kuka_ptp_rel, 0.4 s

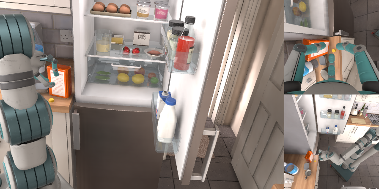R joints -79 -8 16 111 -45 59 -81, 328 446 175, 62 4 -78, -78 -6 -63, 37, tips 0 -32 178, 23 14 177, -23 13 177. Camera -177 -545 723, 66 57 -49, 69 -72 10

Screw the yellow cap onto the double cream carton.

PTP_REL {A1 1.04, A2 -3.13, A3 6.26, A4 7.05, A5 -17.93, A6 -15.56, A7 5.93}
GRIP(46.1)
